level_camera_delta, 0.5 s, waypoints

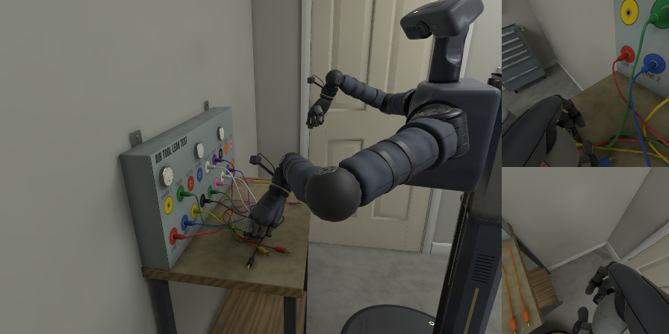R 261 319 1298, -14 85 -50, -40 42 82, 11, tips 17 28 106, 17 66 108, 6 43 74, -10 40 66, -22 39 60. L -19 469 721, -32 93 15, 43 0 90, 11, tips 17 -29 106, 17 -66 108, 6 -43 74, -10 -40 66, -21 -39 59. Base. Camera 1369, -2 35 94, 100 5 0

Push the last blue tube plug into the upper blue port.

R500500500500500500499t500500500i500500500m500500500l500500500 L510505521499497499499t500500500i500500500m500500499l500500500 B500500500
